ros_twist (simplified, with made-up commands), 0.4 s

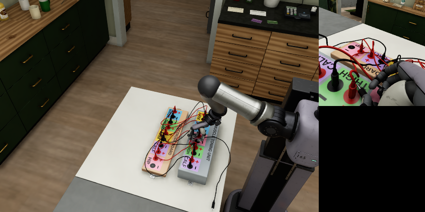R 34 -452 94, 57 12 -81, 14 -99 -4, 5, tips 15 27 91, 15 52 92, 5 37 62, -8 34 56. Base. Camera 916 -309 1185, -67 -26 -69, -37 93 1

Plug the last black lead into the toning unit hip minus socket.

twist: {linear: {x: -0.003, y: -0.004, z: -0.008}, angular: {x: -0.08, y: 0.33, z: -0.60}}
gripper: {position: 0.009}
thumb: {thumb_x: 0.000, thumb_y: -0.005, thumb_z: 0.000}
index: {index_x: 0.000, index_y: 0.004, index_z: 0.000}
middle: {middle_x: 0.000, middle_y: 0.000, middle_z: 0.000}
ring: {ring_x: 0.000, ring_y: 0.000, ring_z: 0.000}
cmd_vel: {linear: {x: 0.000, y: 0.000}, angular: {z: 0.000}}
